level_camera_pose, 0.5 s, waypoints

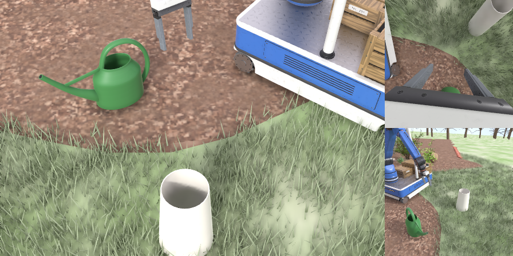R -56 1153 1398, 11 97 -22, -81 -5 -59, 100. Camera 1618, 0 76 66, 100 0 0
R486788600511597478419495441100

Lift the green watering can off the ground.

R455798614500587450401494490100
